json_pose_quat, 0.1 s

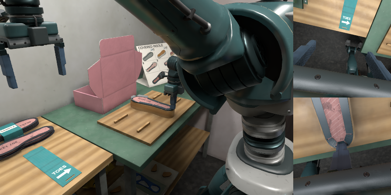R 345 -197 71, -1 0 -100, -1 -100 0, 0. L 449 338 339, 0 0 -100, 0 -100 0, 110. Base. Camera -17 563 483, 51 -76 -40, -83 -56 1
{"right": {"position": [0.345, -0.197, 0.071], "rotation": [0.000, 1.000, -0.003, -0.003], "gripper": 0.000}, "left": {"position": [0.449, 0.338, 0.339], "rotation": [0.000, -1.000, -0.001, -0.001], "gripper": 0.110}, "base": [0.000, 0.000, 0.000]}

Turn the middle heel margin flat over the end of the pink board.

{"right": {"rotation": [0.000, 1.000, -0.003, -0.004]}, "left": {"position": [0.449, 0.337, 0.339]}}
